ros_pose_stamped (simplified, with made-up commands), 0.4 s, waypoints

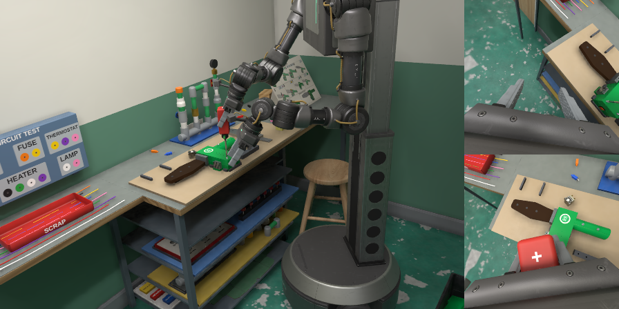R 507 29 230, 50 -7 -86, -14 -99 0, 42. L 479 290 186, 58 0 -82, 0 -100 0, 70. Base. Camera 488 1610 797, -1 -91 -41, -100 5 -8
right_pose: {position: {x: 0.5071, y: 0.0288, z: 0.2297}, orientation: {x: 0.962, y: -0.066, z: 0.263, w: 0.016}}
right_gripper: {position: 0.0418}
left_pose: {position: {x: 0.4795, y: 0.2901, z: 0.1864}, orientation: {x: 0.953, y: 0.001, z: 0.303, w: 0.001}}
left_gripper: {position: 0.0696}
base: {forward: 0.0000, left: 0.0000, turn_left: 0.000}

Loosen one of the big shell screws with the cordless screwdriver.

right_pose: {position: {x: 0.5079, y: 0.0285, z: 0.2200}, orientation: {x: 0.963, y: -0.056, z: 0.263, w: 0.017}}
right_gripper: {position: 0.0317}
left_pose: {position: {x: 0.4810, y: 0.2905, z: 0.1855}, orientation: {x: 0.953, y: 0.001, z: 0.302, w: 0.001}}
